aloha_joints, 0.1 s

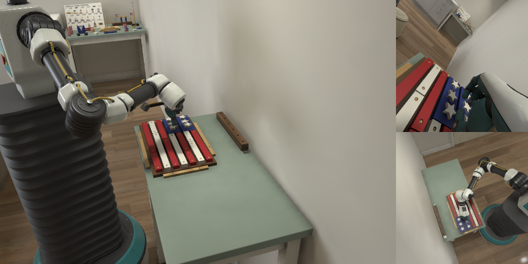R joints -13 61 117 94 -51 -60, 383 -295 71, 23 16 -96, 37 90 24, 11, tips 17 28 106, 18 66 108, 6 44 74, -10 40 66, -21 39 60. Torso joints 399. Base. Camera -209 -1294 663, 51 71 -49, 80 -60 -4
[-0.220, 1.061, 2.033, 1.640, -0.892, -1.045, 0.12, 0.017, 0.028, 0.106, 0.018, 0.066, 0.108, 0.006, 0.044, 0.074, -0.010, 0.040, 0.066, -0.021, 0.039, 0.060, 0.399, 0.000, 0.000, 0.000]

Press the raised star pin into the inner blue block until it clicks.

[-0.148, 1.062, 1.946, 1.804, -0.987, -1.048, 0.12, 0.017, 0.028, 0.106, 0.017, 0.065, 0.108, 0.006, 0.044, 0.074, -0.010, 0.040, 0.066, -0.021, 0.039, 0.060, 0.399, 0.000, 0.000, 0.000]
